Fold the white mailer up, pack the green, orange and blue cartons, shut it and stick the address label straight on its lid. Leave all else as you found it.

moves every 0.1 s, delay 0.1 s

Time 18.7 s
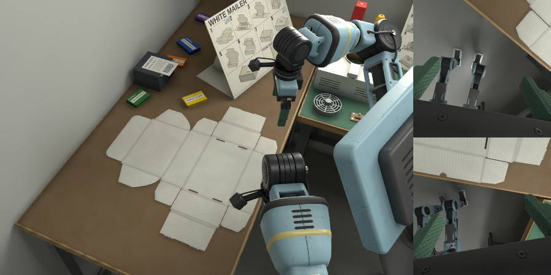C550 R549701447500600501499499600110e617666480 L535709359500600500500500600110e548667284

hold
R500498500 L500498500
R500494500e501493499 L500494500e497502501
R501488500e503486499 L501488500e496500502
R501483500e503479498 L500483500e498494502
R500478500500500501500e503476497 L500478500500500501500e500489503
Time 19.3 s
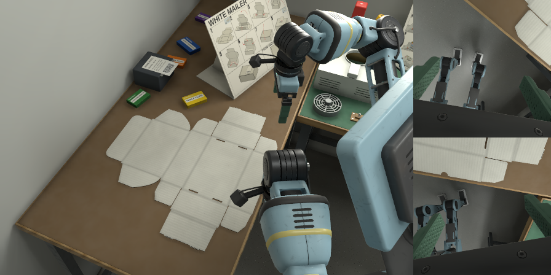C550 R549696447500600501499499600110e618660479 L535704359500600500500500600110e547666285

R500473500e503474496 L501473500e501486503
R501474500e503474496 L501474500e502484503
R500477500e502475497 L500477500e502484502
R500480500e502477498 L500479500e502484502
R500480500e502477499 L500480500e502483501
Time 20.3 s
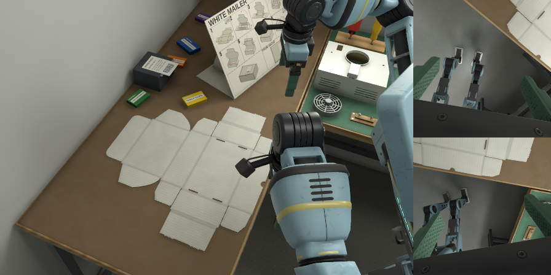C550 R550672447498600501499499600110e620636476 L535680359499600500500500600110e550649287

R501477500e504471497 L501477500e507478502
R500477500e504471497 L500477500e507478502
R500478500e504471497 L500478500e509478502
R500479500e504471496 L500478500e510477502
R500479500e504471495 L500479500e511478502
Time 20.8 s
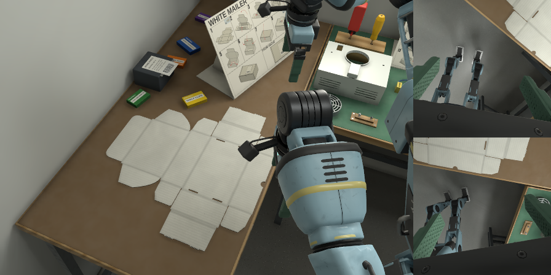C550 R550659447498600501499499600110e623618474 L536666359499600500500500600110e555634288

R500482500e503473495 L500483500e511482502
R499484500e502474495 L499485500e512484503
R498490500500500499500e501475495 L498490500500500499500e513486503
R497496500e498482495 L498497500e510493503
R498502500500500499500e497494498 L498503500500500499500
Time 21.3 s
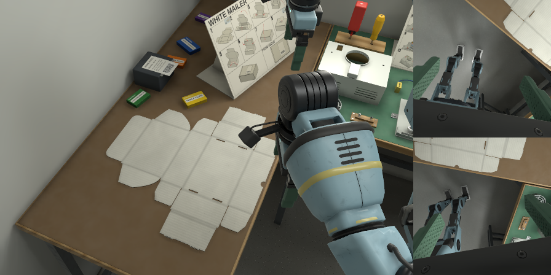C550 R550652447499600501499499600110e624604471 L535659359499600500500500600110e561626290

R498503500
L499499500
L501495500
R502497500500500500500 L502498500500500500500
R501499500 L501499500 B500499499
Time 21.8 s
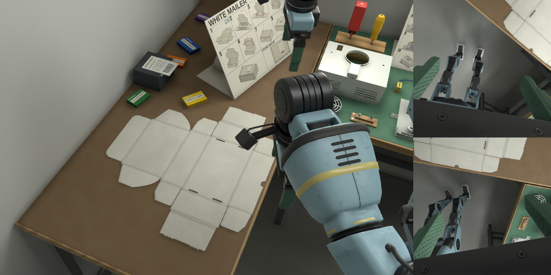C550 R549653447500600501499499600110e623605471 L535661359500600500500500600110e561627290

B503496495
B509490487
B514484478
B518478471
B522473465
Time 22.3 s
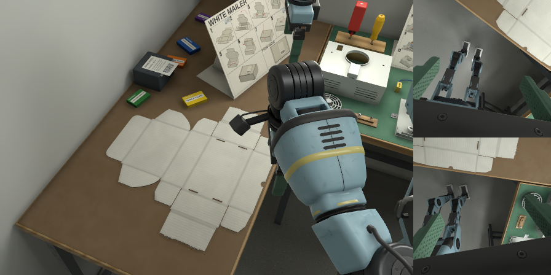C550 R550653456500600501504499600110e624605475 L532661369501600500504500600110e555627297

B526469459
B528466455
B529464453
B529463452
B528463453
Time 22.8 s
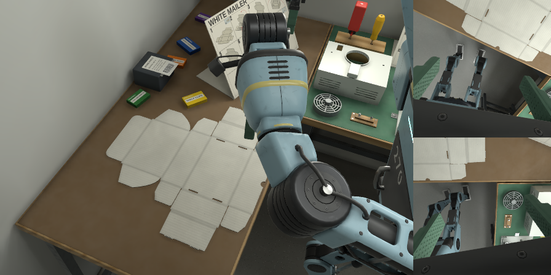C550 R556653492500600501522499598110e634605498 L523661409501600499522500598110e532627335

B527465455
B526468458
B523473463
B518478470
B514483478
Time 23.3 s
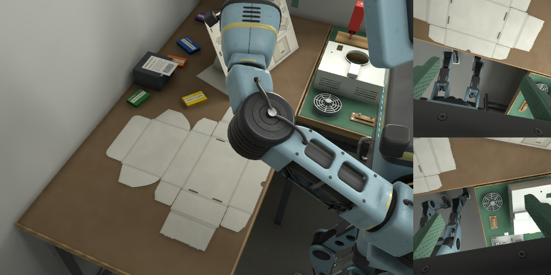C550 R567653520500600501536499593110e644605514 L521661443501600499536501593110e520627368

B509489486
B504495494
hold
hold
hold
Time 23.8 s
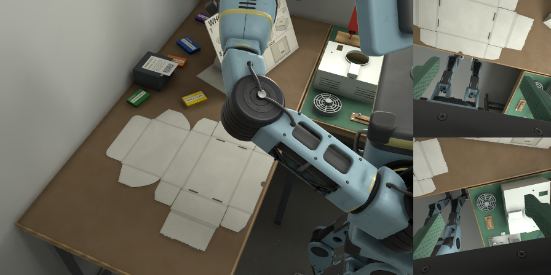C550 R569653524500600501538499592110e646605517 L522661448500600499539500592110e518627374

hold
hold
hold
R501500501
R504502502
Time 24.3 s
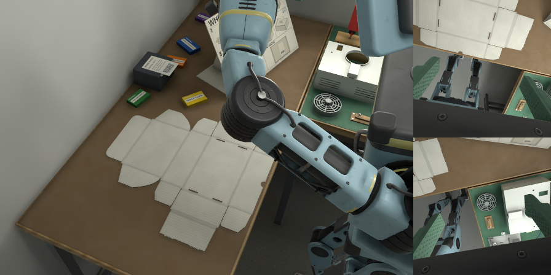C550 R569653524500600501538499592110e646605517 L522661448500600499539500592110e518627374

R507505505499501501500
R509507508499502501500e510507503
R511508510499502501500e512507502
R513511510498502501500e514510504
R516515510497502501500e516514505
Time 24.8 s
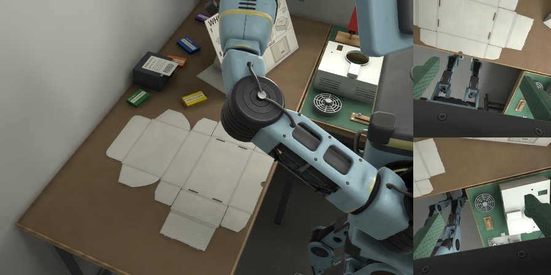C550 R574656528499600499540501591110e650608518 L522661448500600499539500592110e518627374

R517518511497502501500e518517506
R517522510497502501500e517521507
R516523508496501502500e518523507
R514529505495500502500e516527508
R512531501495499502500e515529508
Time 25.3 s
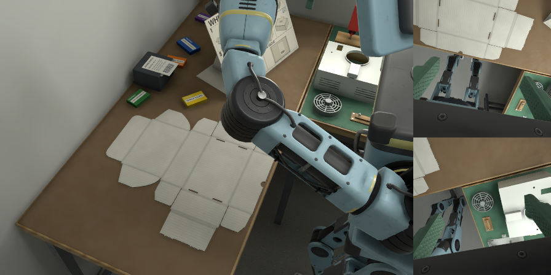C550 R583669533496600491543510590110e661621523 L522660448500600500539500592110e519627374

R509535497494497502500
R505536493494496502500e510534508
R500538488494494502500e504537509
R495538482493492503500e500539509
R491537476493490503500e495540509
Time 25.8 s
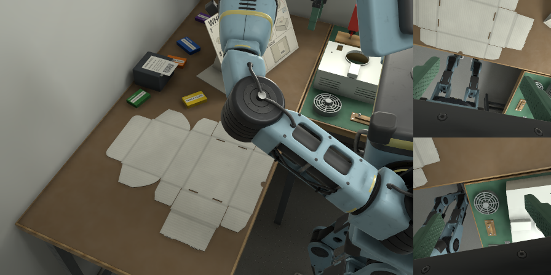C550 R585689528493597479534522591110e665640528 L522661448500600499539500592110e518627374

R486536471494489503500e490538510
R482533466495487504500e483537508
R479531461495485504500e479537507
R477526457496482504500e474533507
R475520454498481505500e467528506
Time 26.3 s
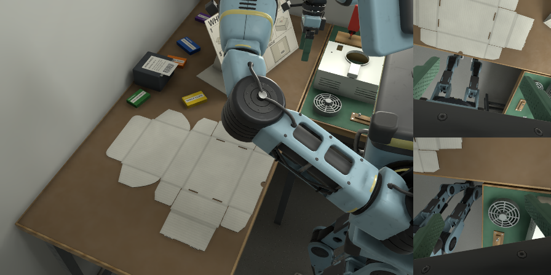C550 R576706509493594468507533594110e656660532 L522660448500600499539500592110e519627374

R477519452499480505500e465524505
R478514452500479505500e463518504
R480511451501478505500e459513502
R483508453502478505500e459508501
R487506454503478505500e458504499
